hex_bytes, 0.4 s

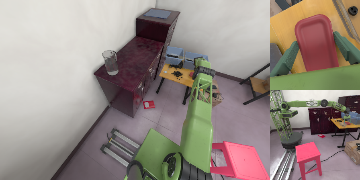R 865 895 878, 42 89 -15, -53 10 -84, 91. Base. Camera 1449, 0 81 58, 100 0 0

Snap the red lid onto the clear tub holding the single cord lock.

82B81F4AB87078A7BF2AC800800800
